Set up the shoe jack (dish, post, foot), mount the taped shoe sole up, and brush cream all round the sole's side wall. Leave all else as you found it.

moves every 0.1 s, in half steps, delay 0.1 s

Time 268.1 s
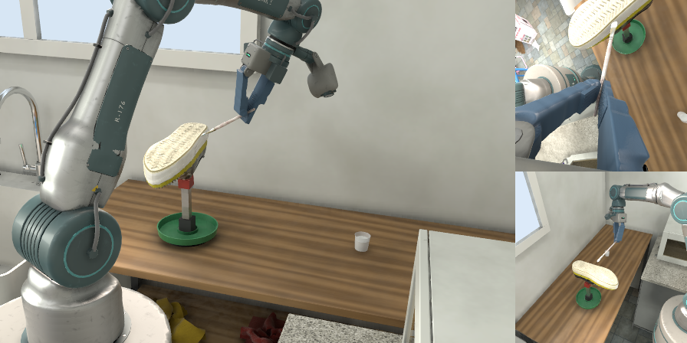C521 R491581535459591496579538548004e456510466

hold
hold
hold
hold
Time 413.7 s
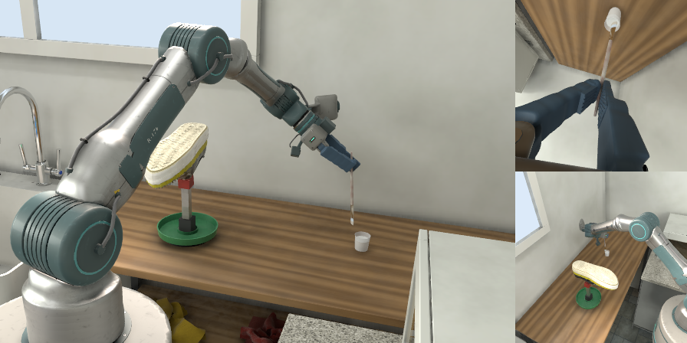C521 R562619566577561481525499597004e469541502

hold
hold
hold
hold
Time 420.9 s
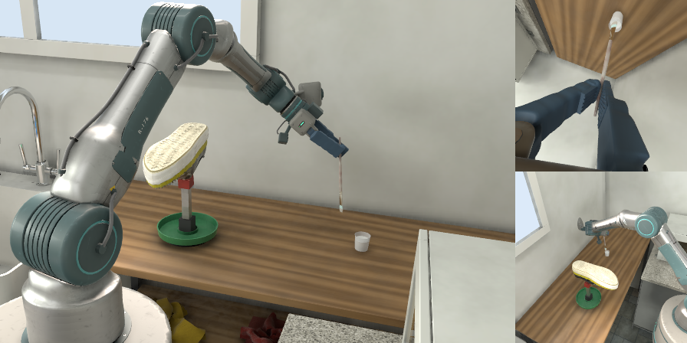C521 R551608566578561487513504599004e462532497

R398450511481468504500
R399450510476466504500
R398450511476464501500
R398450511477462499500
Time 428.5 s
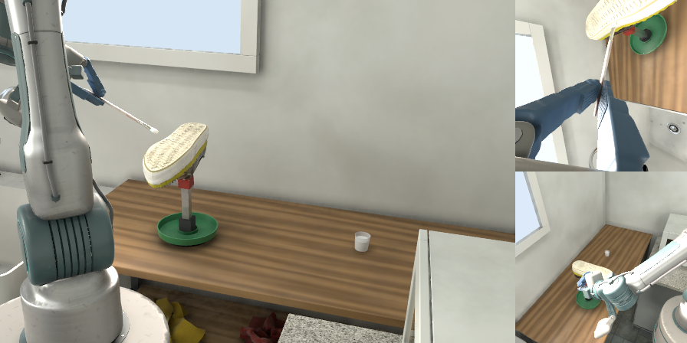C521 R405579564547559565450579464004e418501447

hold
hold
hold
hold
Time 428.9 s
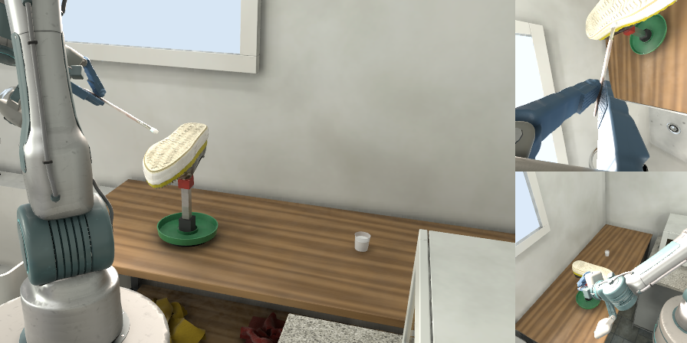C521 R405579564547559565450579464004e418501447

hold
hold
hold
hold
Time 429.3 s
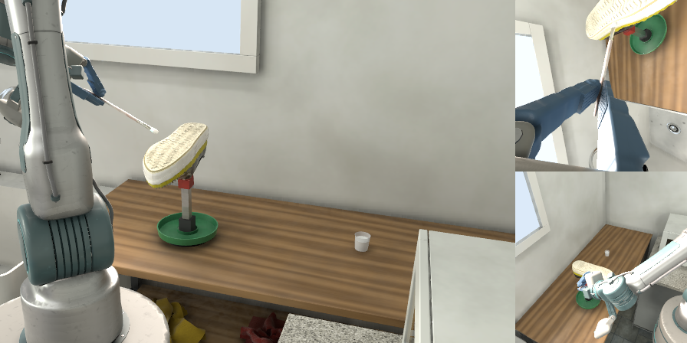C521 R405579564547559565450579464004e418501447

hold
hold
hold
hold
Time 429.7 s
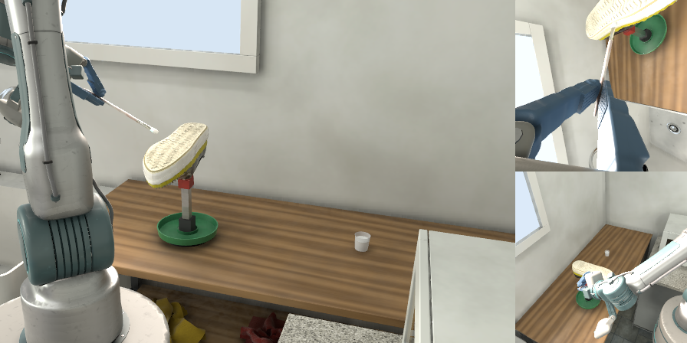C521 R405579564547559565450579464004e418501447

hold
hold
hold
hold
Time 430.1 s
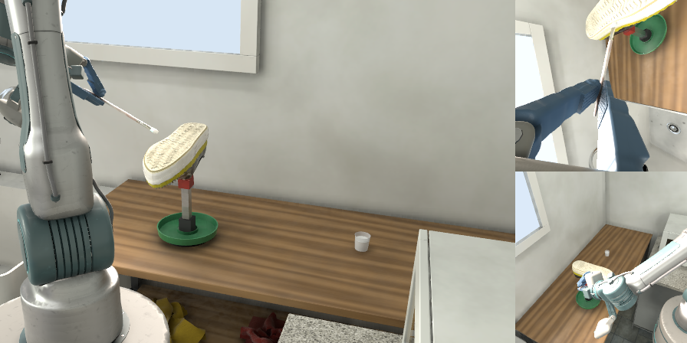C521 R405579564547559565450579464004e418501447

hold
hold
hold
hold
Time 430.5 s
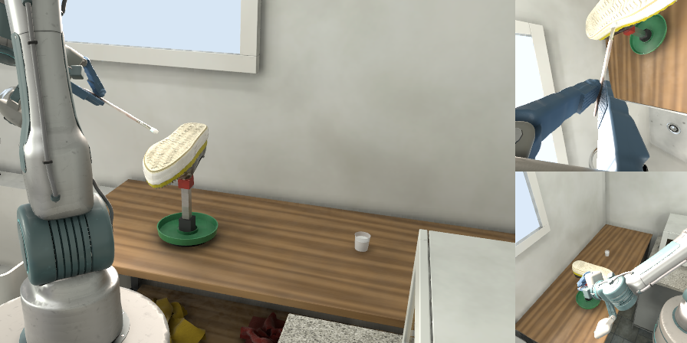C521 R405579564547559565450579464004e418501447

hold
hold
hold
hold
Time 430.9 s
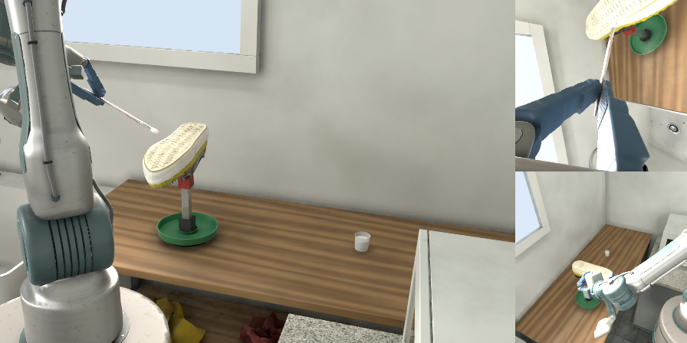C521 R405579564547559565450579464004e418501447

hold
hold
hold
hold
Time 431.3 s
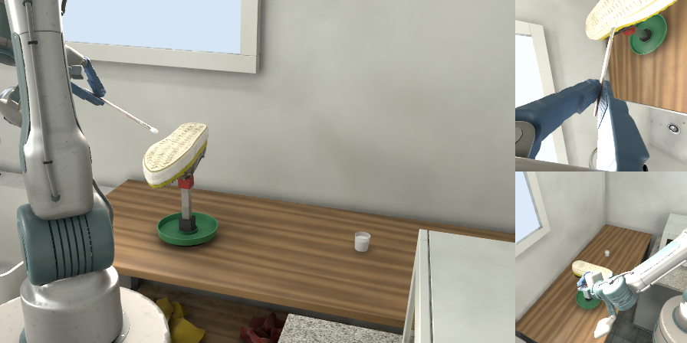C521 R405579564547559565450579464004e418501447

hold
hold
hold
hold
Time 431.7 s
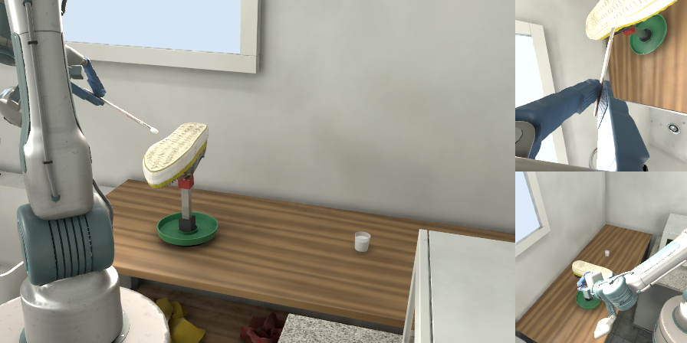C521 R405579564547559565450579464004e418501447

hold
hold
hold
hold
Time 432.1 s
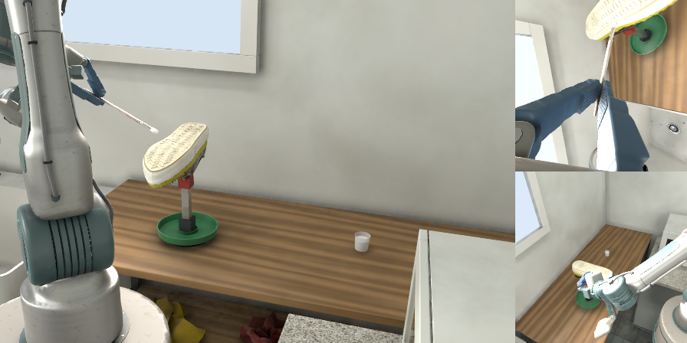C521 R405579564547559565450579464004e418501447

hold
hold
hold
hold
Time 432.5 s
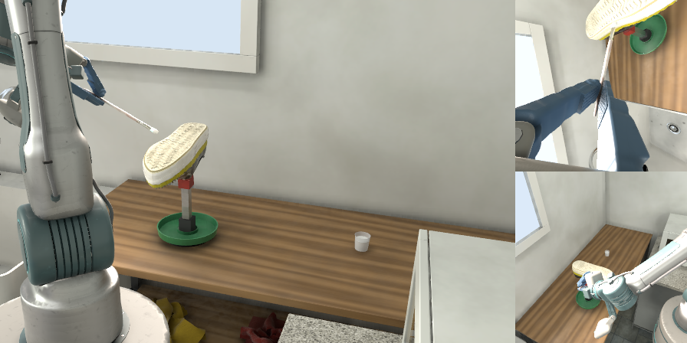C521 R405579564547559565450579464004e418501447

hold
hold
hold
hold
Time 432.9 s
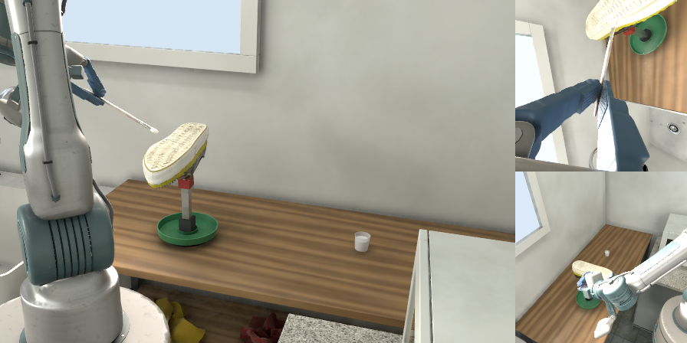C521 R405579564547559565450579464004e418501447

hold
hold
hold
hold
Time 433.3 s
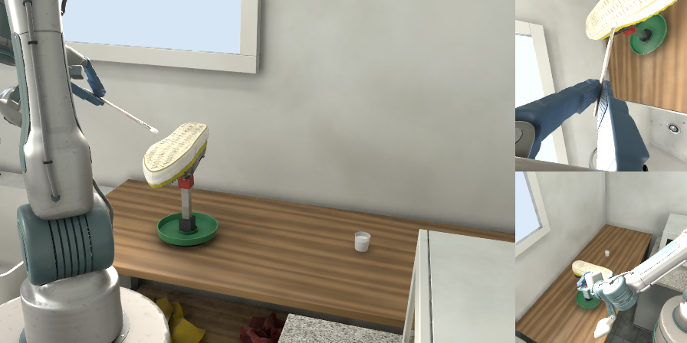C521 R405579564547559565450579464004e418501447

hold
hold
hold
hold
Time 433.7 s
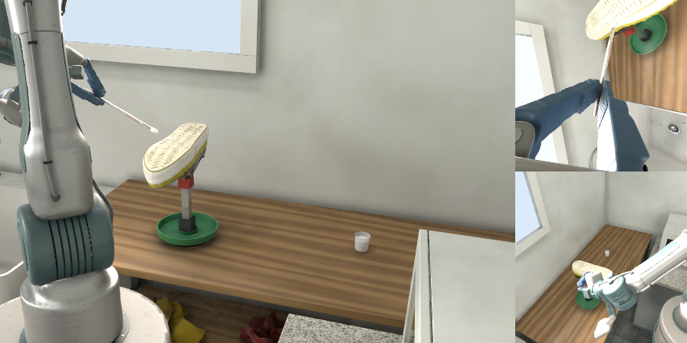C521 R405579564547559565450579464004e418501447

hold
hold
hold
hold
